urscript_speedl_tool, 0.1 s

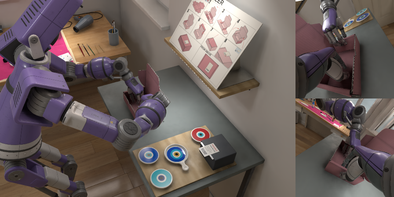R -16 1044 1077, -10 99 12, -35 -15 92, 15, tips 15 29 124, 21 57 125, 4 60 125, -13 58 121. L -71 1074 1184, 1 100 0, -80 1 60, 5, tips 15 -33 124, 15 -61 125, 7 -43 75, -10 -40 66. Base. Camera 1891, 0 66 75, 100 0 0

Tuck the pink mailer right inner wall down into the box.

speedl(in_tool([0.000, -0.010, 0.019, 0.24, -0.01, 0.02]), a=5) # right
rq_move(254) # right
set_thumb([0.000, 0.000, 0.000]) # right
set_index([-0.007, -0.008, -0.010]) # right
set_middle([0.000, 0.000, 0.000]) # right
set_ring([0.000, 0.000, 0.000]) # right
speedl(in_tool([0.000, 0.000, 0.000, 0.00, 0.00, 0.00]), a=5) # left
rq_move(246) # left
set_thumb([0.000, 0.000, 0.000]) # left
set_index([0.000, 0.000, 0.000]) # left
set_middle([0.000, 0.000, 0.000]) # left
set_ring([0.000, 0.000, 0.000]) # left
set_base([0.000, 0.000, 0.00])
